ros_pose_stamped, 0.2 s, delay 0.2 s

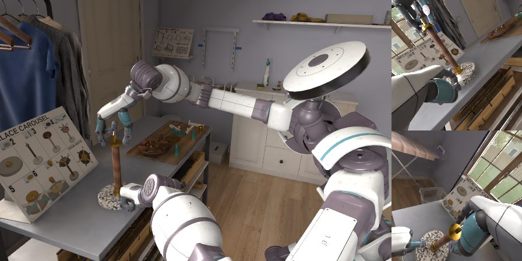R 815 -39 1056, 1 0 -100, 98 21 1, 32, tips 20 22 153, 24 92 155, 9 55 87. L 742 70 830, 20 -16 -97, -77 59 -26, 0, tips 45 -96 117, 40 -136 150, 7 -49 81. Base. Camera 539 864 1469, 0 -93 -37, -100 -1 4
right_pose: {position: {x: 0.8153, y: -0.0387, z: 1.0564}, orientation: {x: 0.630, y: 0.777, z: 0.002, w: 0.003}}
right_gripper: {position: 0.0320}
right_thumb: {thumb_x: 0.0199, thumb_y: 0.0216, thumb_z: 0.1534}
right_index: {index_x: 0.0235, index_y: 0.0925, index_z: 0.1552}
right_middle: {middle_x: 0.0085, middle_y: 0.0554, middle_z: 0.0873}
left_pose: {position: {x: 0.7425, y: 0.0695, z: 0.8300}, orientation: {x: -0.438, y: 0.889, z: -0.118, w: 0.054}}
left_gripper: {position: 0.0000}
left_thumb: {thumb_x: 0.0447, thumb_y: -0.0962, thumb_z: 0.1171}
left_index: {index_x: 0.0404, index_y: -0.1363, index_z: 0.1495}
left_middle: {middle_x: 0.0074, middle_y: -0.0495, middle_z: 0.0807}
base: {forward: 0.0000, left: 0.0000, turn_left: 0.000}

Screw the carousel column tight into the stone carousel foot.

right_pose: {position: {x: 0.8169, y: -0.0390, z: 1.0549}, orientation: {x: 0.630, y: 0.777, z: 0.001, w: 0.002}}
right_gripper: {position: 0.0139}
right_thumb: {thumb_x: -0.0024, thumb_y: 0.0349, thumb_z: 0.1532}
right_index: {index_x: 0.0456, index_y: 0.0795, index_z: 0.1542}
right_middle: {middle_x: 0.0085, middle_y: 0.0554, middle_z: 0.0864}
left_pose: {position: {x: 0.7420, y: 0.0702, z: 0.8187}, orientation: {x: -0.439, y: 0.892, z: -0.095, w: 0.047}}
left_thumb: {thumb_x: 0.0446, thumb_y: -0.0959, thumb_z: 0.1169}
left_index: {index_x: 0.0394, index_y: -0.1252, index_z: 0.1535}
left_middle: {middle_x: 0.0074, middle_y: -0.0495, middle_z: 0.0806}
base: {forward: -0.0001, left: 0.0001, turn_left: 0.000}
